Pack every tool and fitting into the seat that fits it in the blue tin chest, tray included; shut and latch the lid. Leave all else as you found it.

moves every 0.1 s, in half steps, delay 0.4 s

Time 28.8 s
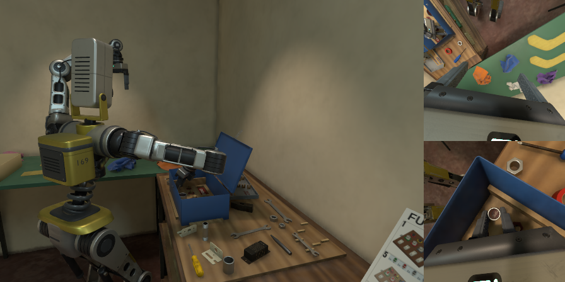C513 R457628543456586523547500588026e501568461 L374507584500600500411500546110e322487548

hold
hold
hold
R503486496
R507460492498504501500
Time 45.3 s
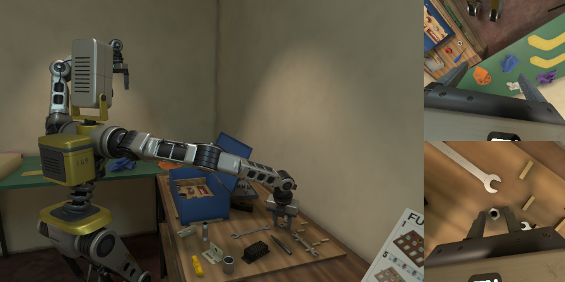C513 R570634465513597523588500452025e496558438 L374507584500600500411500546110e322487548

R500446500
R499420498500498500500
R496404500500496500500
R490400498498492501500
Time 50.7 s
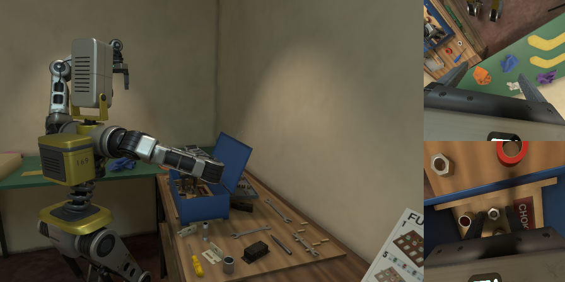C513 R472631547493597524596500529047e499577465 L374507584500600500411500546110e322487548

R543446423494494497500
R548458411494494497500
R549466409494494497500
R551472408491494496500
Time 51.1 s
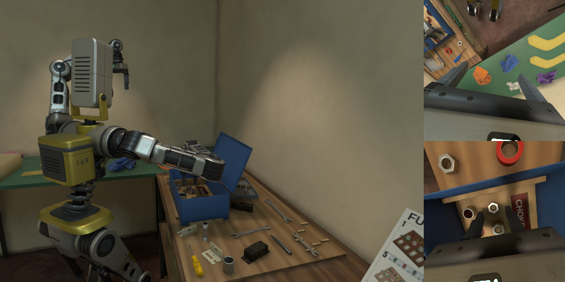C513 R473624543493597522595499531047e500574463 L374507584500600500411500546110e322487548

R551474408491492496500
R551474408494492497500e452436419
R551474408494494497500
R552474407494494497500
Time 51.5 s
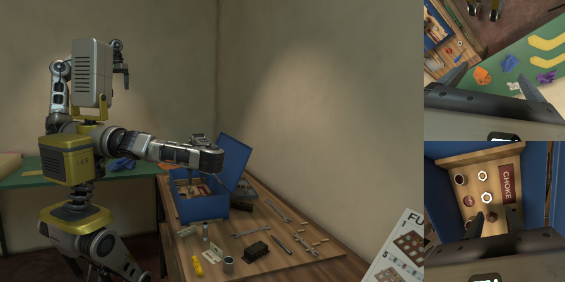C513 R485613522496598517593498536047e497555439 L374507584500600500411500546110e322487548

R551474405491494496500
R551472405491494496500
R551474408492492498500
R551474408492492498500
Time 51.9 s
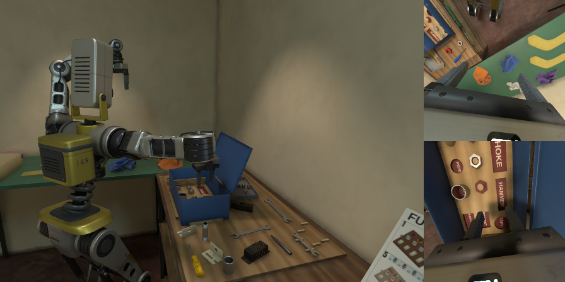C513 R496607501498599512591497541047e485542422 L374507584500600500411500546110e322487548

R552474407493494495500
R552474407493494495500e462492475
R551474408492492498500
R550474406492492498500
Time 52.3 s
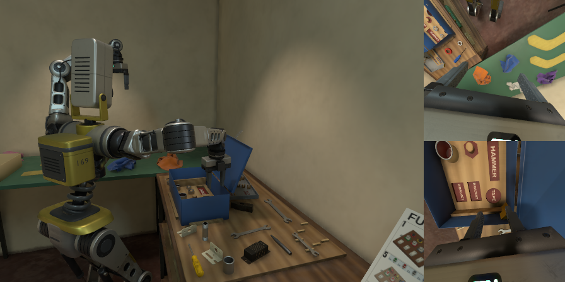C513 R507601481500600506589497546047e473534413 L374507584500600500411500546110e322487548

R551474405491494496500
R552476407491494496500
R552488407492494498500
R552504407492494498500
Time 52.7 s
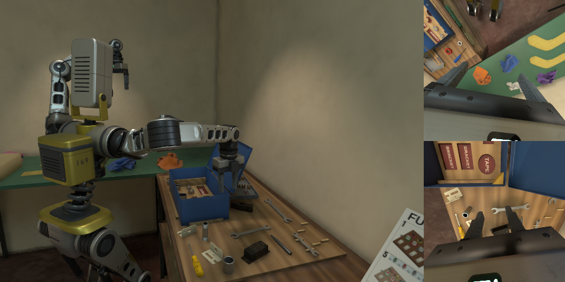C513 R517596462502600502587497550047e467533409 L374507584500600500411500546110e322487548

R545530415491492496500
R538562430491492496500e511522499
R527586452492494498500e516528501
R516600475492494498500e517528502
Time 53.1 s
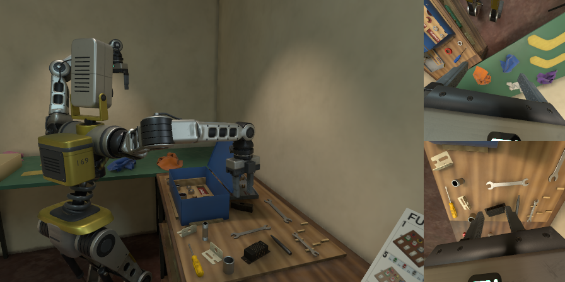C513 R529591442505600497584498554047e464531408 L374507584500600500411500546110e322487548

R508596489
R502584499
R500556500499498498500
R498524501
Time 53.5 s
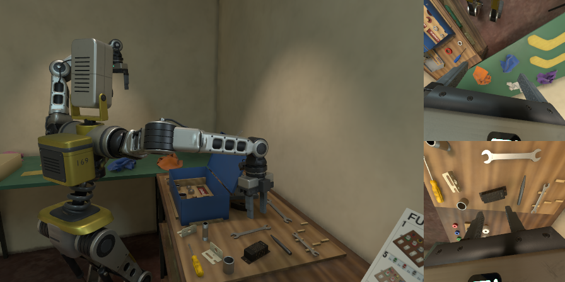C513 R537603426507599491581500559047e466536408 L374507584500600500411500546110e322487548

hold
hold
hold
R500500500500500500540
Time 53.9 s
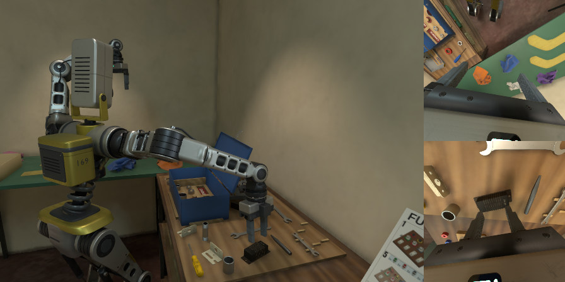C513 R538621424508599489580501561047e470540409 L374507584500600500411500546110e322487548

R500500500500500500540
R500500500500500500533
hold
hold
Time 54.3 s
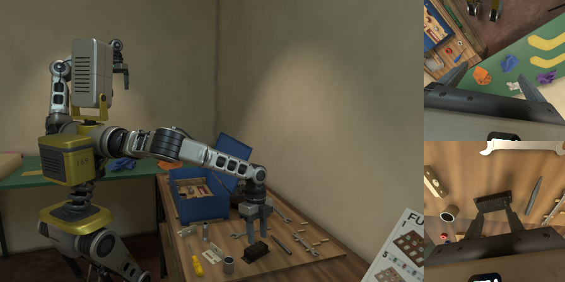C513 R538621424508599489580500561051e470540409 L374507584500600500411500546110e322487548

hold
hold
hold
R500508500
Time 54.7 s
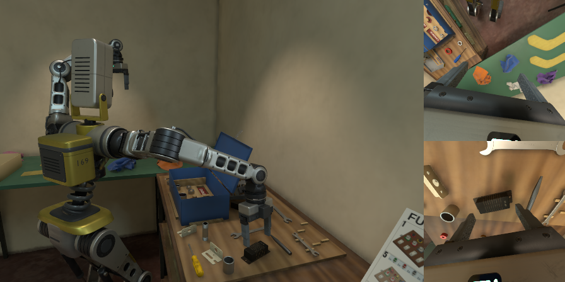C513 R538621424508599489580500561100e470540409 L374507584500600500411500546110e322487548

R499524498
R497536499
R498538501
R499534498
R499526498
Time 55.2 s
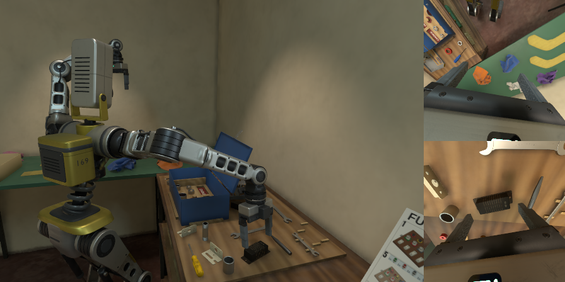C513 R538623424508599489580500561100e470540409 L374507584500600500411500546110e322487548

R500516500
hold
hold
hold
